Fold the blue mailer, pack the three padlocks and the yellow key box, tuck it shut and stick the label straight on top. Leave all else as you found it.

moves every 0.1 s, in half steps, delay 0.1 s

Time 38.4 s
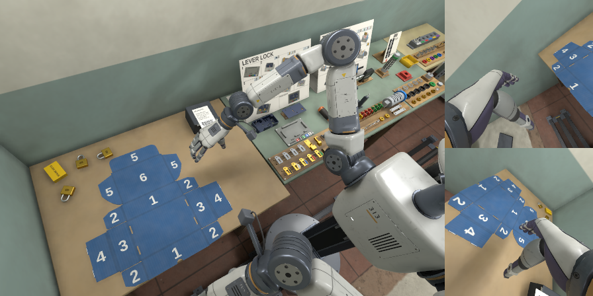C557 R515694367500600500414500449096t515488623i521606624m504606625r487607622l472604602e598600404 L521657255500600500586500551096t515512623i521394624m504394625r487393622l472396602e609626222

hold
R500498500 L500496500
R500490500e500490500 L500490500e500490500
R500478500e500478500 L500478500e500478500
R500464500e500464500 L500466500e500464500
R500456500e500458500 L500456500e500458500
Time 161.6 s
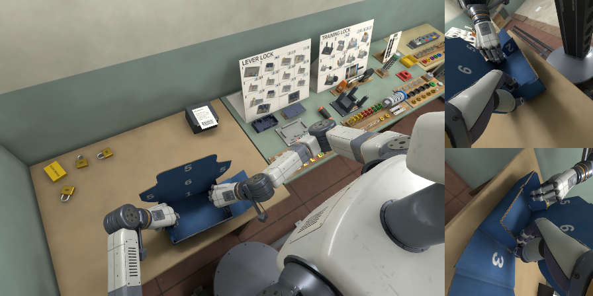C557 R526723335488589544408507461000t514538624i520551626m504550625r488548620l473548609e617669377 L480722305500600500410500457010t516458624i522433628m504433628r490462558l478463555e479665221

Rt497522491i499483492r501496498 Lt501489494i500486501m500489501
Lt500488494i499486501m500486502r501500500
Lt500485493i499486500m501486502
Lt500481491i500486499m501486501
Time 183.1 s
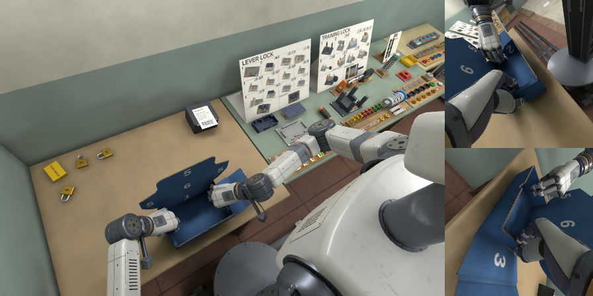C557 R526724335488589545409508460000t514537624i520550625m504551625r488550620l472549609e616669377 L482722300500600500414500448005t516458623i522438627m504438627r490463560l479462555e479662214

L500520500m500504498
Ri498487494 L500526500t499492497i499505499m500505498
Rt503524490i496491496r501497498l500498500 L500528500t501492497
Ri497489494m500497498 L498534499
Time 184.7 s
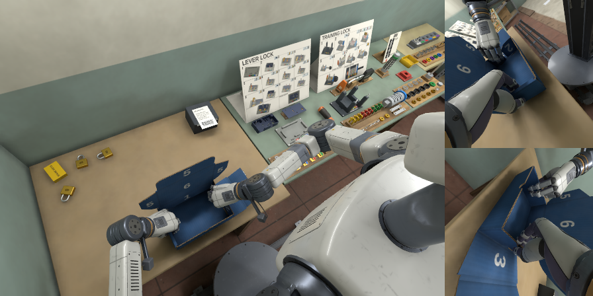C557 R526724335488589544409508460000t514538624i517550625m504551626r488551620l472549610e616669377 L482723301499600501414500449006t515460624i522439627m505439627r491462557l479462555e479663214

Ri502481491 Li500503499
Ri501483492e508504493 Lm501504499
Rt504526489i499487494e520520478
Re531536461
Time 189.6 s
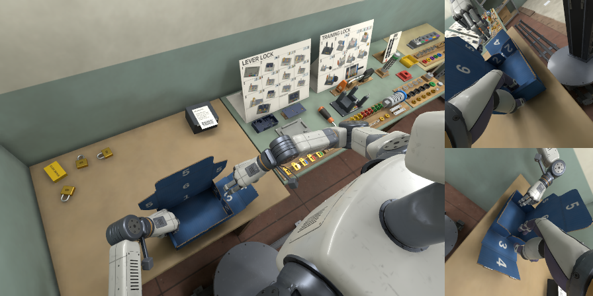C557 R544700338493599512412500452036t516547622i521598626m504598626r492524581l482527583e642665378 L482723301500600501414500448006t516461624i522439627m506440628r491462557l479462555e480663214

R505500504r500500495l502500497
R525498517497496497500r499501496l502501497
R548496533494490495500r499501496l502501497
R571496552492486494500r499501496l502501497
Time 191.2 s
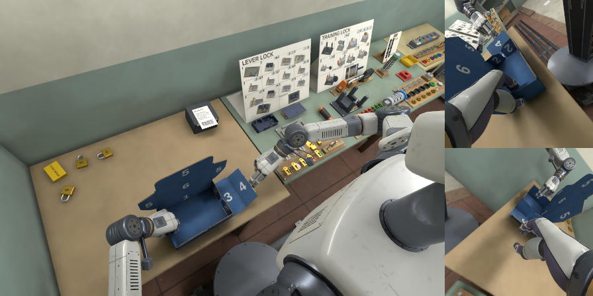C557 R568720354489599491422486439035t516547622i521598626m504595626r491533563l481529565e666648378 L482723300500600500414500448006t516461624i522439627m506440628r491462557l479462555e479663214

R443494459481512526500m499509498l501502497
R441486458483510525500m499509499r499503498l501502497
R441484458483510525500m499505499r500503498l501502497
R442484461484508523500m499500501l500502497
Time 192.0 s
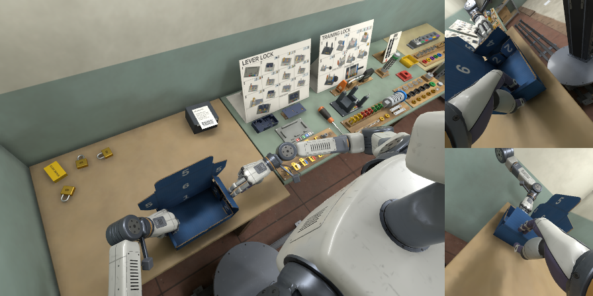C557 R545716338458587474426451454035t516547622i521599626m504596626r491538559l480535558e658665370 L482723300500600500414500448006t516461624i522439627m506440628r491462557l479462555e479663214

R453508472i499499500m501500500l500502498e455524502
R456514472503500493500m500507499l500502498e449516513
R460522476507500488500i498501499m499514500e446512516
R474524481i499502499m498513501l500501499 Lt501491498
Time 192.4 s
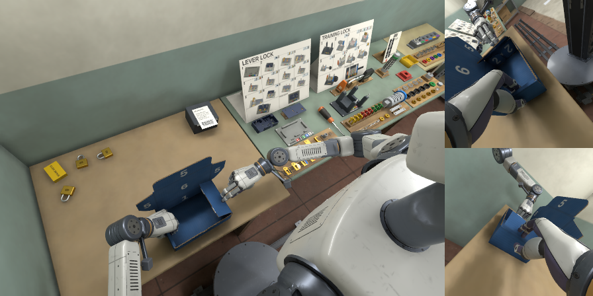C557 R537716333458587474426451454028t516547622i521598626m505583623r491538559l479537555e650668372 L482723300499600500415499448008t515465625i522441627m506441627r491462557l479462555e479663214

R485520490503500493500i500501500m497513501 Lt501490497
Ri501500500m497513501
Rm497513501 Lt500488497
Rm498512501
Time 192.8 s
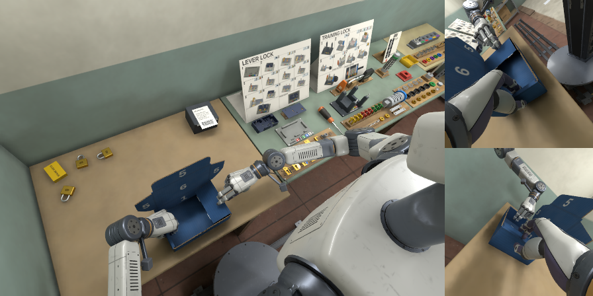C557 R535717332459588476425453453027t516547621i520599625m504581619r491538559l479538554e648668372 L482723300499600500415499448010t515466625i522441627m506442627r491462557l479462555e479663214

R490514497506498487500m499512501 L505504504t499490497
R485512493512498476500m501512501
R481514492518498468500m502512501
R481516492520498465500m502512502
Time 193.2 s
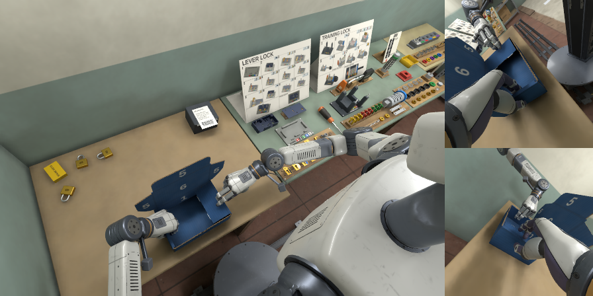C557 R534718331467592480422461451026t516547622i521598625m504579614r491538559l479538554e644669373 L482723300499600500415499448010t514467625i522441627m506442627r491462557l479462555e479663214

R482518493520498465500m502511502
R487518494520500465500m500511503
R491520495520500465500i500500501m499510503 Lt501490498
R493514499520500465500t501501500i501499501m497504503
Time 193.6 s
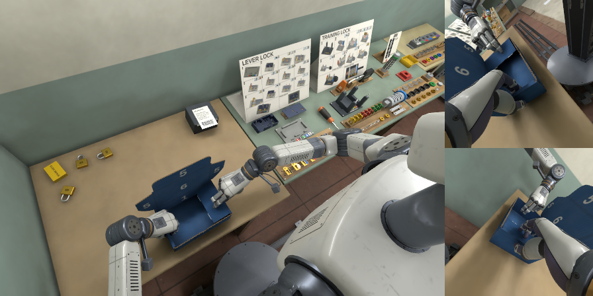C557 R532720330489599493416487447033t516545622i521599625m505587613r491538559l479538554e634672373 L482723300500600500414500448008t514464625i522441627m506442627r491462557l479462555e479663214

R497508500516500474500t502505498i501498501m496496503 Lt502492498
R499504502t502507496i500499500m497494503 Lt502492498m500501500
Rm499494504
Rt502508496m501494503 Lt502492498i500501500
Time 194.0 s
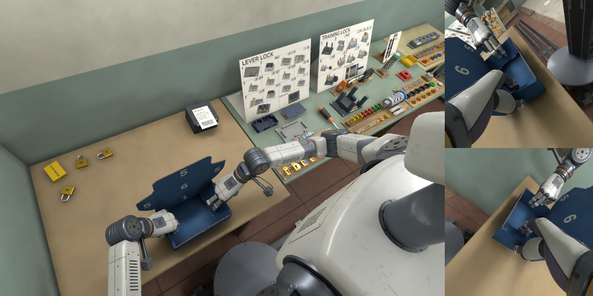C557 R532720331500600500416500446031t517546621i521598626m502585617r491538559l479538554e628673373 L482723300500600500414500448007t515464625i522441627m506441627r491462557l479462555e479663214

Rt502511495m503494503
Rt500501501i500499500m502502503 Lt502491498
Rt499504500i500491501m501494503 Lm501502500
Rt499507498i501486502m499494503
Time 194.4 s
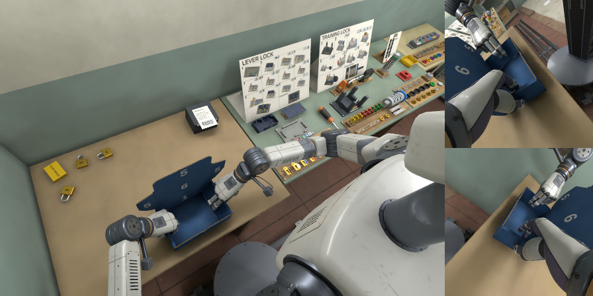C557 R532720331500600500416500446030t517546622i521597626m504584621r491538559l479538554e628673373 L482723300500600500414500448007t515463625i522441627m506441628r491462557l479462555e479663214

Rt500510496i502487502m498494503 Lt500491497
Rt499509496i501489501m497494502 Li500502499
Rt499508496i500488500m498494502
Rt499506496i500486499m499494502
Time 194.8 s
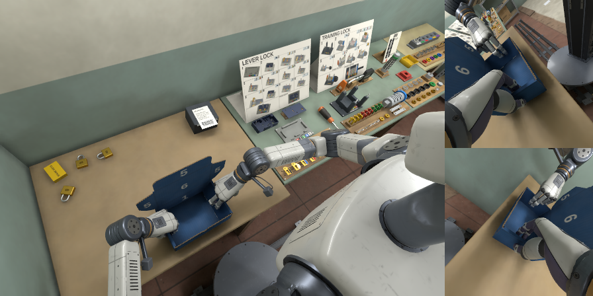C557 R532720331500600500416500446019t516546622i522582628m501580624r491538559l479538554e628673373 L482723300500600500414500448006t515463625i522442627m507442628r491462557l479462555e479663214

Rt501506497i500486499m501494502
Rt502507496i500486498m503494502 Lt501491498
hold
hold
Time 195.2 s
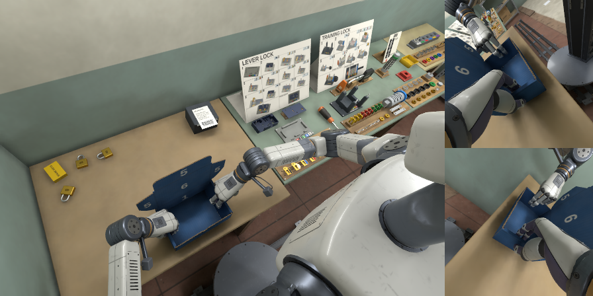C557 R531720331500600500416500446015t516544622i523574627m503574628r491538559l479538554e628673373 L482723300500600500414500448006t515463625i522441627m507442628r491462557l479462555e479663214

Lm500502500
R500504500
R500510500
R500514500 Lm500503499
hold
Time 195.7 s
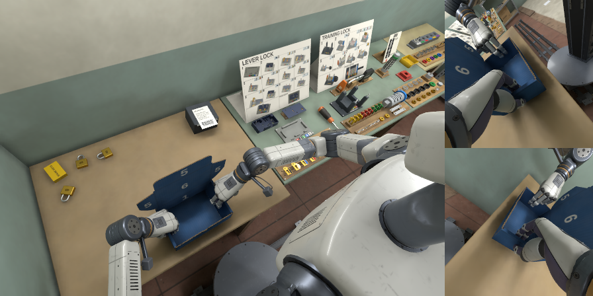C557 R531721331499600500416499446015t516543622i523573627m504574628r491538559l479538554e628673372 L482723300500600500414500448006t515462625i522441627m507442629r491462557l479462555e479663214

R502512501t501507500
Rt502512499
Rt502513498
Rt503519494i498497499m500497498
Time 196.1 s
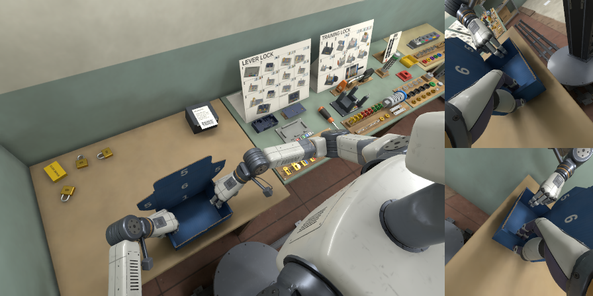C557 R531721331499600500416499446015t516543625i523572627m504573628r491538559l479538554e628673372 L482723300500600500414500448006t515462625i522441627m507442629r491462557l479462555e479663214

Rt502517493i498491499m500490498
Rt501511495
Rt500505497i499489499m500489499
Rt499502498
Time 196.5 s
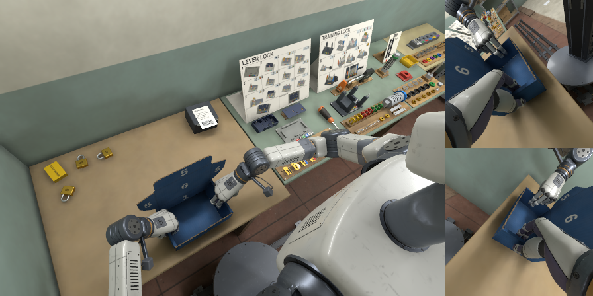C557 R531721330499600500416499446015t515542624i522572627m503572628r491538559l479538554e628673372 L482723300500600500414500448006t515462625i522441627m507442629r491462557l479462555e479663214

Rt499503498
Rt500505497
hold
hold
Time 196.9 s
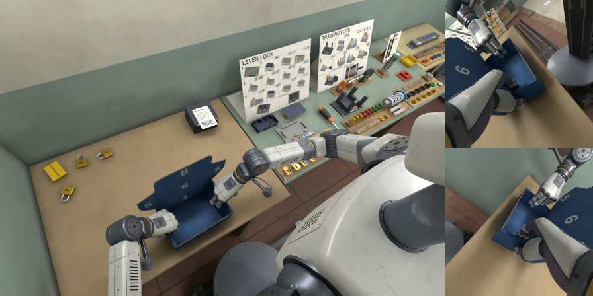C557 R531721330499600500416499446016t515539624i522569627m503570628r491538559l479538554e628673372 L482723300500600500414500448006t515462625i522441627m507442629r491462557l479462555e479663214

hold
R505514504 Lt501491498m500503500
R505518504
R506518505 Li500502500
R506518505
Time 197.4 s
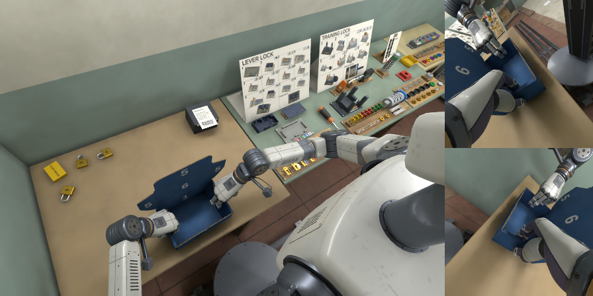C557 R531721330498600500416498446016t515538624i522569627m503569627r491538559l479538554e628674372 L482723300500600500414500448006t515462625i522441627m507441630r491462557l479462555e479663214

hold
hold
Rt502507498i500491499m501490499
hold
Rt503507498
Ri499492499m500491498
hold
hold
Rt501509498
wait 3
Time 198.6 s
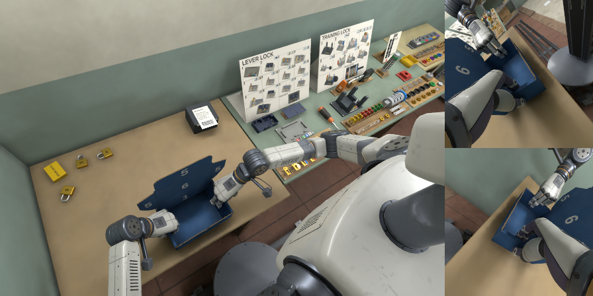C557 R531721330498600500416498446016t515537625i522568628m503568628r491538559l479538554e628674372 L482723300500600500414500448006t515461625i522440627m507441630r491462557l479462555e479663214

Rt501511497i500508501m500508501
Rt502517495i500514501m500512502
Ri499514500m500514502
Rt502512495i499514499m500514501
Ri500514498m500514500r499499500
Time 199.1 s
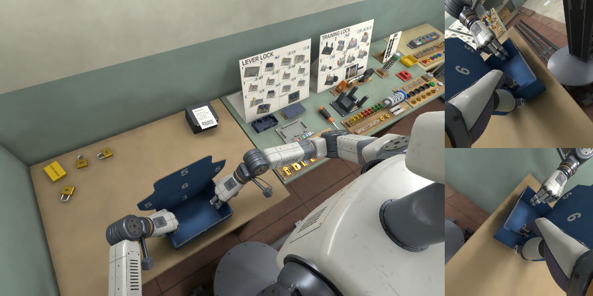C557 R532723331499600501416500446029t516544623i521588628m503588630r491538559l479538554e628674372 L482723300500600500414500448006t515462626i522441627m507441630r491462557l479462555e479663214

Ri501512498m500514499r499499499
Rt503510496i501505499m500512498r498498499
Ri501499501m499509498
hold
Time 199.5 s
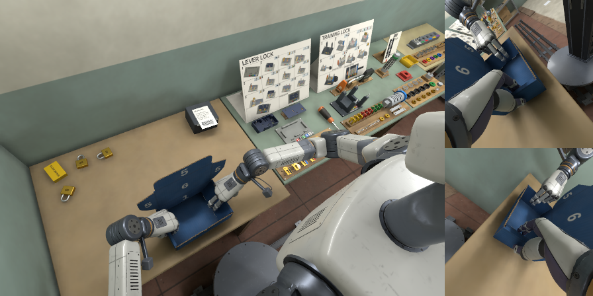C557 R532723331500600501416500446041t517544623i522596627m503603628r489537559l478537554e628674372 L482723300500600500414500448006t515462626i522441627m507441630r491462557l479462555e479663214

hold
hold
hold
R500504497497502500500
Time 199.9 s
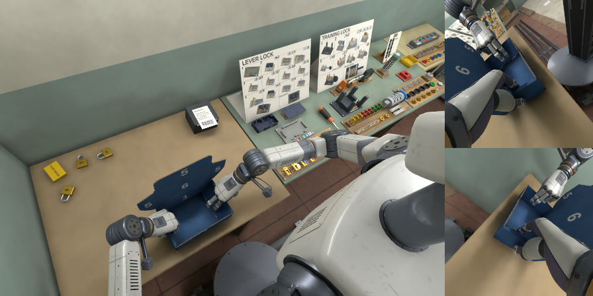C557 R532723331500600501416500446041t517544623i523594628m502604628r489537559l478537554e628674372 L482723300500600500414500448006t515462626i522441627m507441630r491462557l479462555e479663214

R498496499490502512500
R498486499483500525500
R498476499478500534500t501511496i500502500m500492501r502502500
R497470497475500537500t500511496i501505499
